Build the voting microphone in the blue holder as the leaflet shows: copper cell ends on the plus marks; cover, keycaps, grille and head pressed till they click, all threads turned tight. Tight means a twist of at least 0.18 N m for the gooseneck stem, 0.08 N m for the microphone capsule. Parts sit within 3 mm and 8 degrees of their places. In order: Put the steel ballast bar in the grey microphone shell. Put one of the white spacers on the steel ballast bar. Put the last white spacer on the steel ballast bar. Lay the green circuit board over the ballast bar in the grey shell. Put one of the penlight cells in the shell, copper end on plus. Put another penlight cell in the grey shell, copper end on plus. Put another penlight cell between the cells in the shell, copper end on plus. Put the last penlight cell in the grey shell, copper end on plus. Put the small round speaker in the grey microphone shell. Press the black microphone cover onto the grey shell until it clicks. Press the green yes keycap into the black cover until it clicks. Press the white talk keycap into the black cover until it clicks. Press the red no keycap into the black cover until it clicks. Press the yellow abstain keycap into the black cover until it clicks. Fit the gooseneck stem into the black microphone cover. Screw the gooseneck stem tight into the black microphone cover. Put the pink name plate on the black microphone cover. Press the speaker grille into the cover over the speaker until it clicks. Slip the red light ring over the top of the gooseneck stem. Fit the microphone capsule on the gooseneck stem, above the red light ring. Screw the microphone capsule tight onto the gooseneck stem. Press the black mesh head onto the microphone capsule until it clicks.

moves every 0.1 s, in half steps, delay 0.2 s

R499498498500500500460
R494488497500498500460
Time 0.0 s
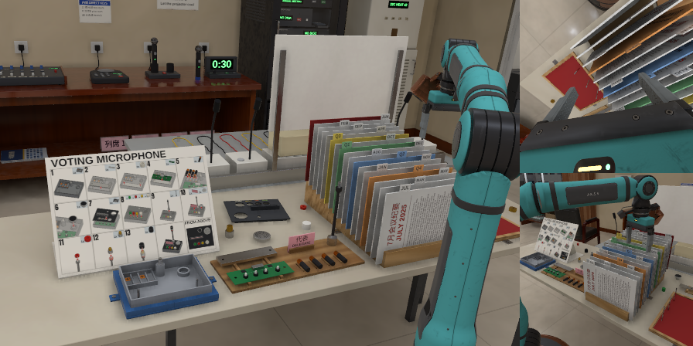C521 R640602599500600500400500492110

R484476493500494500460
R462470484500486500477
R431472474500478500500
R398482465500468500500
R376490457500456500500
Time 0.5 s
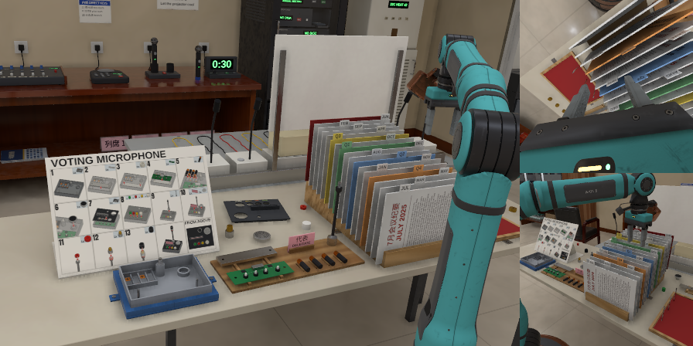C521 R635598598500600500401500486064

R361496451501446502500
R353498448501438502500
R351498449501432502500
R351498449499428503500
R353498448499426503500
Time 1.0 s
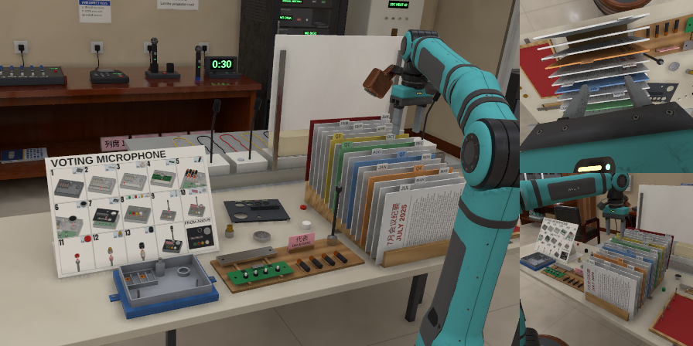C521 R606597588501600501414501449064

R353498448499424503500
R353500448499424503500
R353502448498426501500
R353506448498428501500
R354514450499432503500
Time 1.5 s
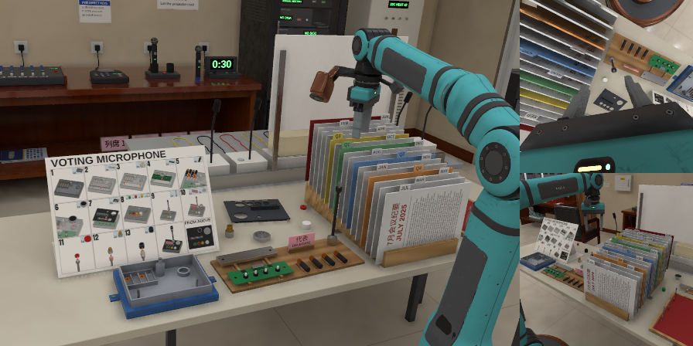C521 R572597577501600501457501410064

R359528452499438503500
R368542456499444503500
R393554463498454501500
R423562472499466503500
R455558481499478503500
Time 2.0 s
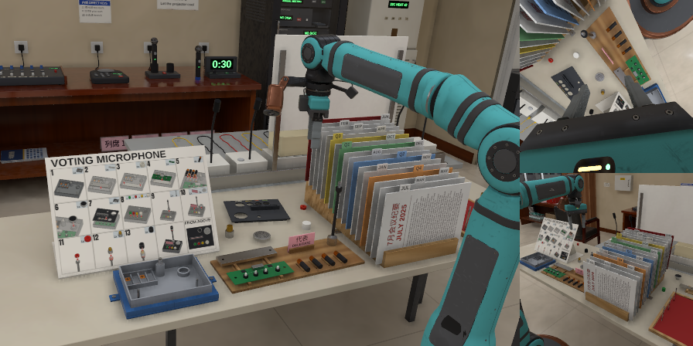C521 R541603566501600501506501400064

R479546491499488503500
R494528497498494501500
hold
hold
hold
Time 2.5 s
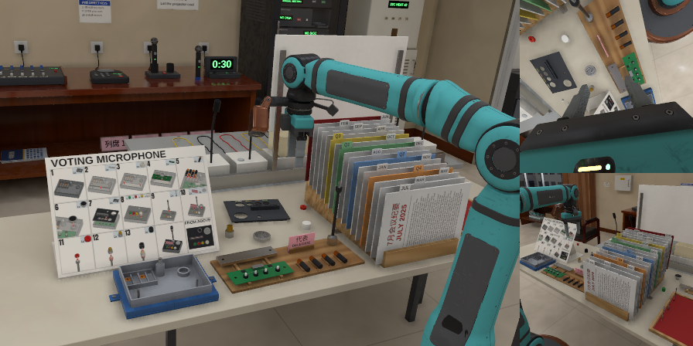C521 R532613563501600500520500402064

hold
hold
hold
R503496496
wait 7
R498484496501498502500
R492474493
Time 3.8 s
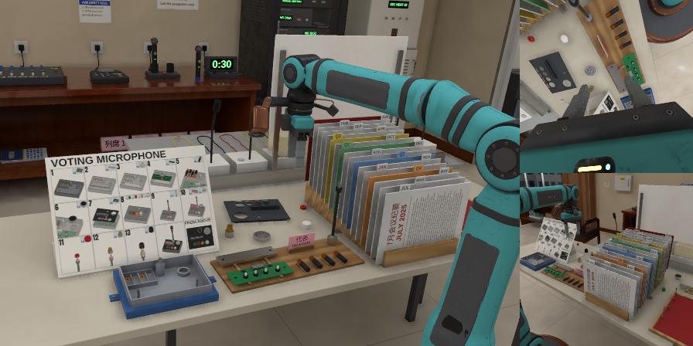C521 R532613563500600500520500402064

R470474482500496500500
R444492469500494500500
R421524459500492500500
R412552452500490500500
R419582456500488500500
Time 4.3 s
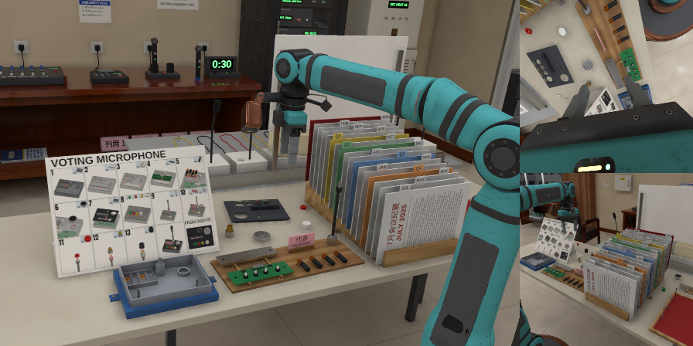C521 R526611560500600500523500403064

R431604462498486501500
R448622472499484503500
R462630480499484503500
R475634484501486502500
R483634486501486502500
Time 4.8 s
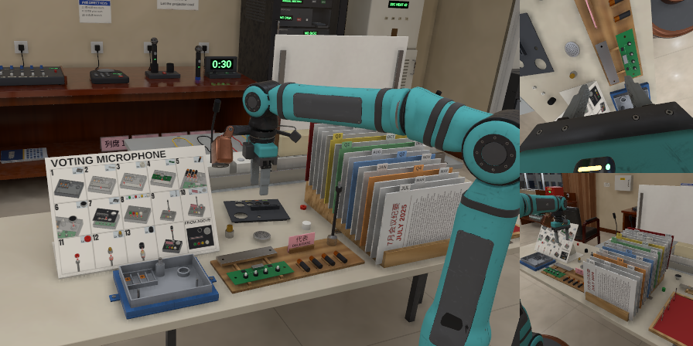C521 R509632552501600500533500406064

R488628491501488502500
R494616494498490501500
R498596496498492501500
R501578497
R501554497
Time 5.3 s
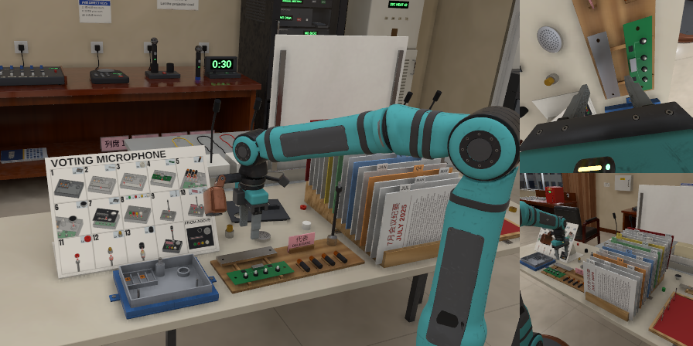C521 R505662550500600500542500409064

R502534499
R502516499
hold
hold
hold
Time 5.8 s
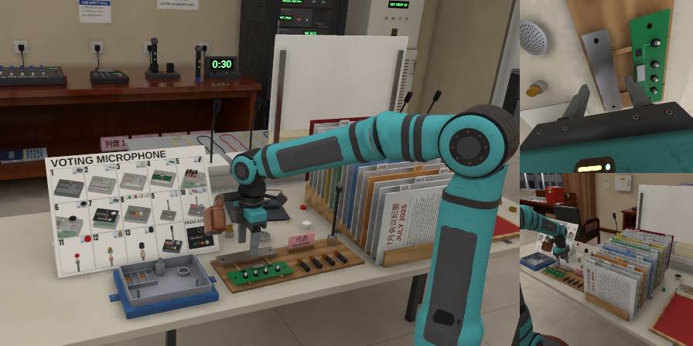C521 R505672550500600500543500410064

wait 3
R501512497
R501526497
R501530497
R504520498
R504508498
R502500499503500501467
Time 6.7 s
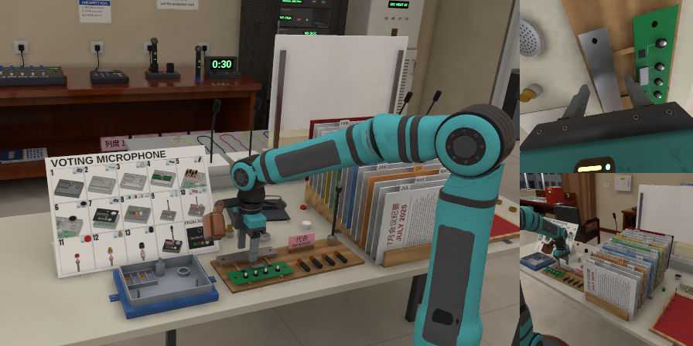C521 R505677550500600500543499410064

hold
hold
hold
R502496499
R501482497
R499466494
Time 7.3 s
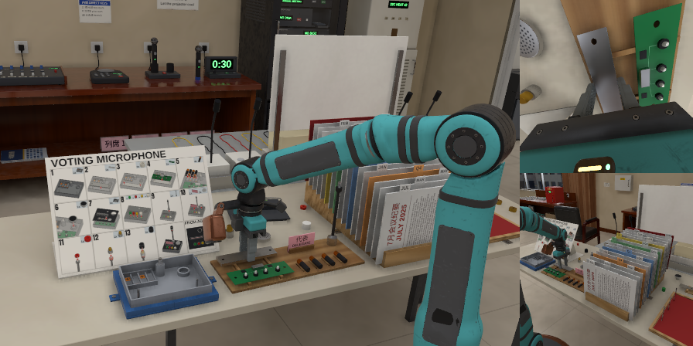C521 R505678550500600500543500410040

R485444481
R466432464
R438436438
R416450418498502501500
R403470403
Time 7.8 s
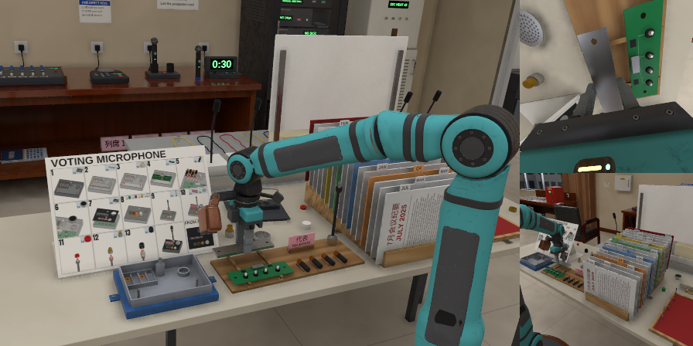C521 R501669545500600501543501410040

R398482398498502501500
R397490395
R397494395500502500500
R399498400
R408504407498502501500
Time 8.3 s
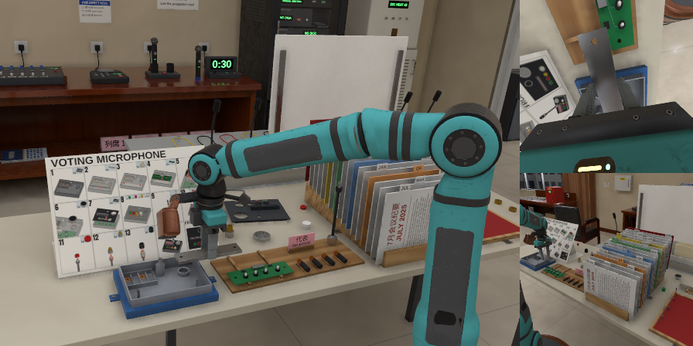C521 R478663524500600501542500409040

R425516425
R447526445499502503500
R471530468
R490526485
R498516496
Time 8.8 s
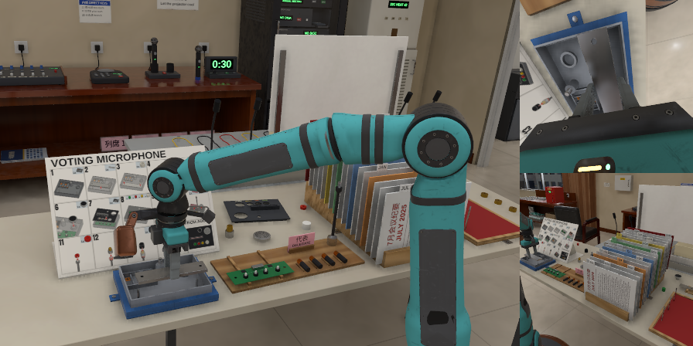C521 R460667506500600501541500409040

hold
R502496499
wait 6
R500496496
R500498496
R500502496
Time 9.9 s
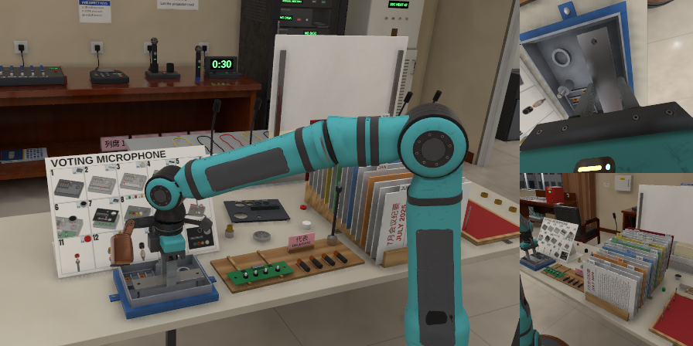C521 R459671505500600500541500409040

R504506498
R504508498
R502508499
R502508499
R502508499
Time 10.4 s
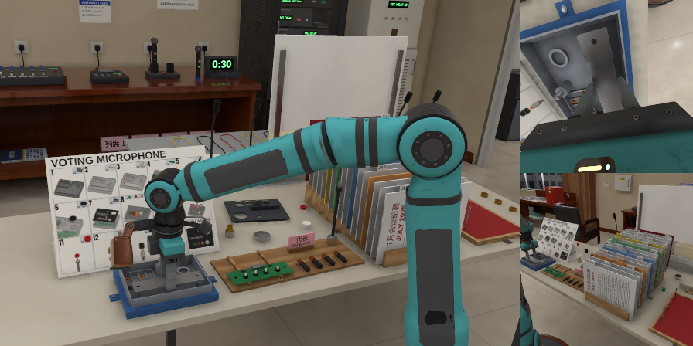C521 R459672505500600500541500409040

R504508498
R504508498
R501508497
R501508497
R501508497
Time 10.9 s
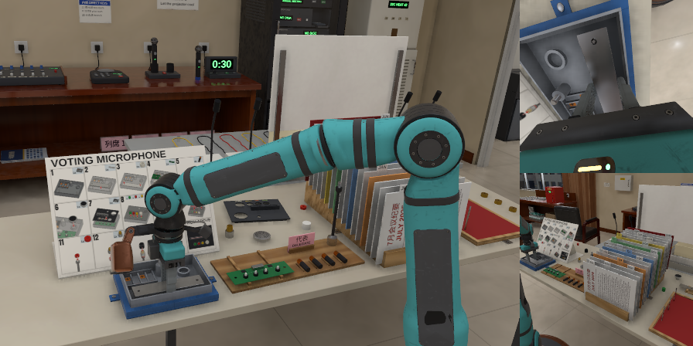C521 R459675505500600500541500409040

R502508499
R502508499
R502506499
R502504499
hold
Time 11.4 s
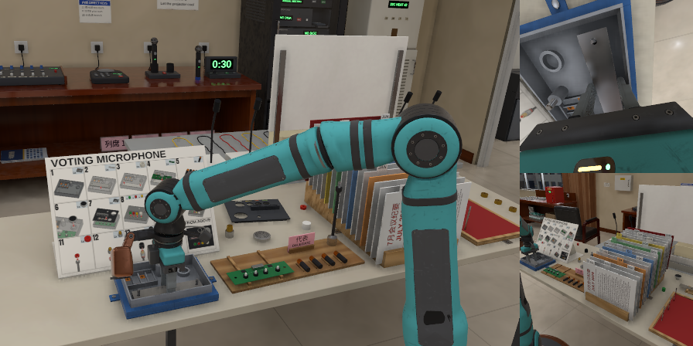C521 R459678505500600500541500409040

hold
R502500499500500500510
R502500499500500500504
hold
hold
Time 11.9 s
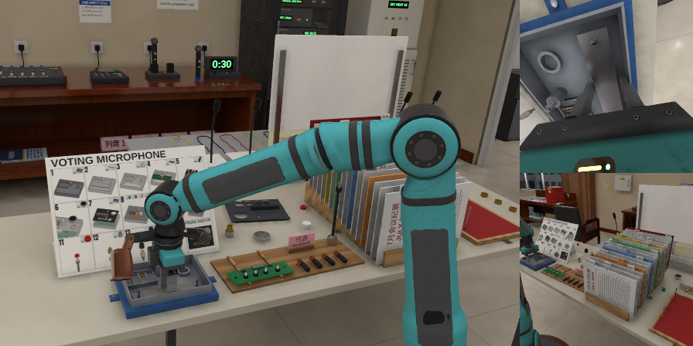C521 R459679505500600500541500409049

R502496499
R502482499
R501462497
R501434497
R502408499
R505382504
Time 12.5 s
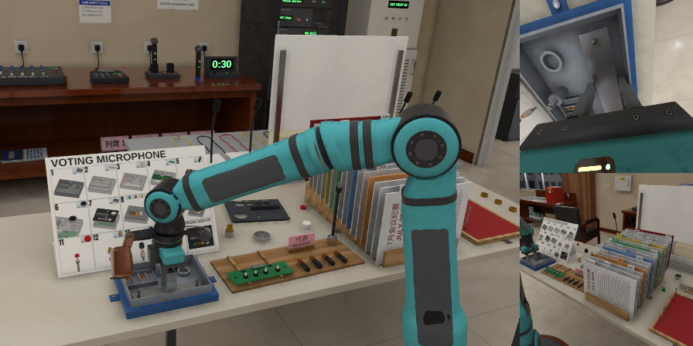C521 R459678505500600500541500409044

R507362512
R510354522
R514354533
R521360550
R525368566500500500494
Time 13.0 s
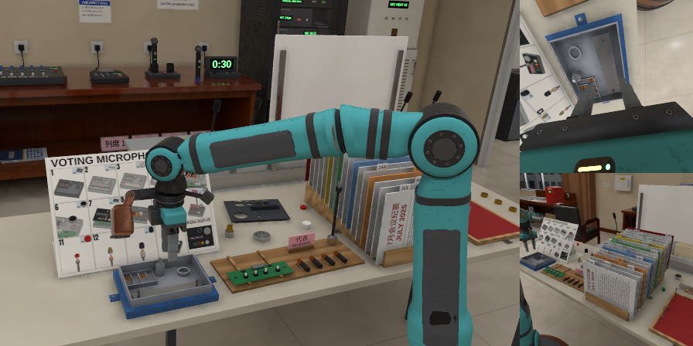C521 R460651507500600500541500409044

R530380584
R533392598
R537408612
R536424624
R538442635
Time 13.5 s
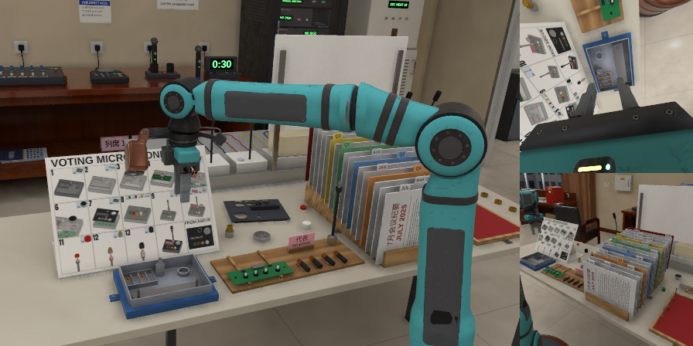C521 R465622523499600500541500409038

R534458641
R530472646
R525482649
R519494651
R515502652
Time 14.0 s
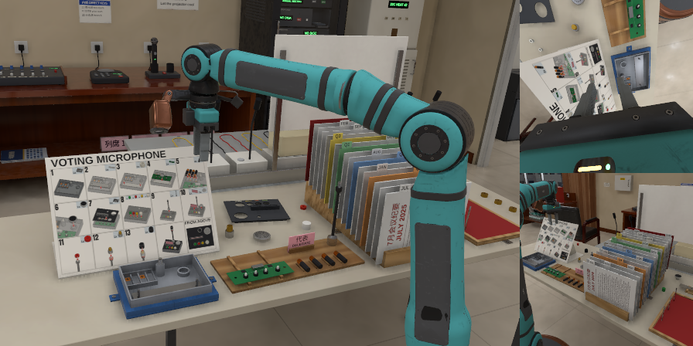C521 R473609553499600500541500409038

R508514651
R502524649
R496540646
R491554642
R488570632
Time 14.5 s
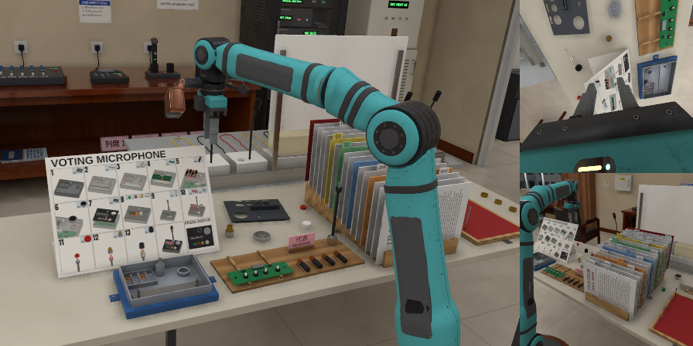C521 R475610587499600500541500409038

R490586622502500499500
R490602606
R490616590
R491628571
R492634557
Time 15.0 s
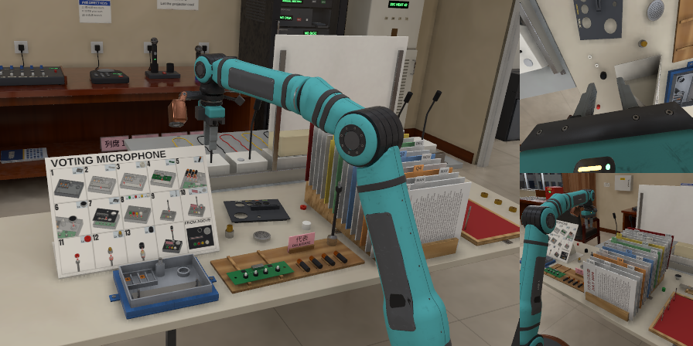C521 R473627617500600500541500409038

R496634539
R498630526
R501610513
R501590506
R501562502
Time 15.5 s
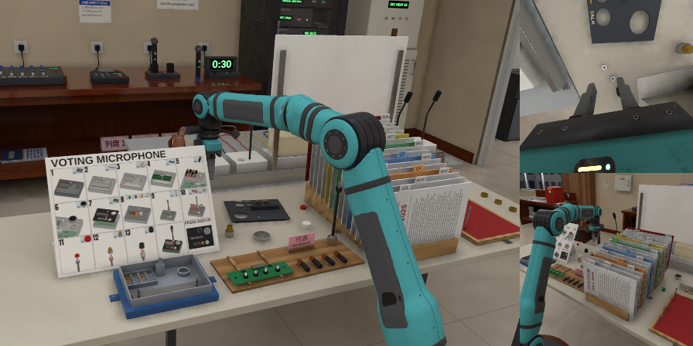C521 R471658630500600500541500409038

R502538499
R501518497
hold
hold
hold
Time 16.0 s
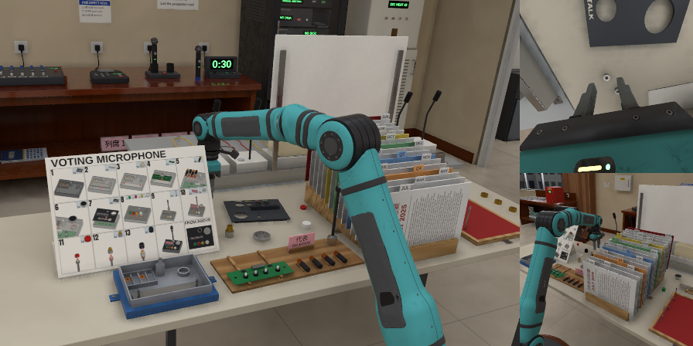C521 R471672631500600500541500409038

hold
hold
R502494499
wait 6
R501524497
R501548497
